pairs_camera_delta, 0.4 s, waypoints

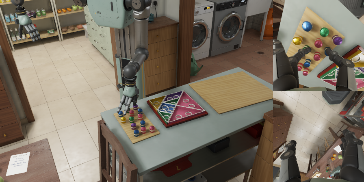R -697 -349 1658, 5 84 54, 87 23 -44, 126, tips 0 -75 145, 23 74 147, 0 74 147, -23 74 147. L -30 90 1564, 3 86 51, 58 -43 70, 41, tips 0 30 144, 23 -100 131, 0 -28 146, -23 -99 133. Base. Camera 1817, -6 -84 -54

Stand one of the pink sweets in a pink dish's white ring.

R: position x=-6 y=+4 z=+1 rotation rx=+0.1 ry=+0.2 rz=-0.2 index index_x=+0 index_y=+0 index_z=+0 middle middle_x=+0 middle_y=+0 middle_z=+0 ring ring_x=+0 ring_y=+0 ring_z=+0 | L: position x=-5 y=+1 z=-1 rotation rx=+0.0 ry=+0.2 rz=-0.1 grip=+1 thumb thumb_x=+0 thumb_y=+0 thumb_z=+0 index index_x=+0 index_y=-2 index_z=-2 middle middle_x=+0 middle_y=-1 middle_z=+0 ring ring_x=+0 ring_y=-2 ring_z=-2 | base forward=+0 left=+1 turn_left=+0.0
